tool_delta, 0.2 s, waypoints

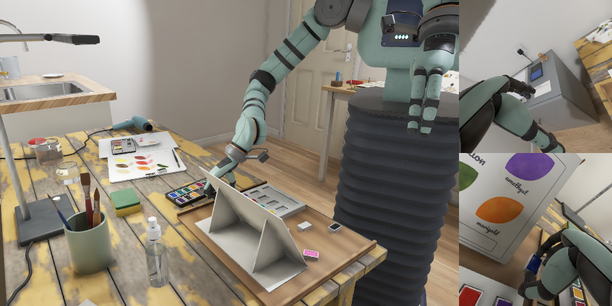R -28 428 731, 0 100 -10, -93 -3 -37, 15, tips 14 19 90, 14 58 91, 5 37 59. L 265 119 426, 0 100 0, 48 0 88, 81, tips 13 10 103, 18 -89 104, 3 -89 105. Base. Camera 1209, 0 37 93, 100 1 0

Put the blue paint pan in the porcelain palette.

R505451489499496492485t500506499i500493498m500500498 L500500500 B500500500
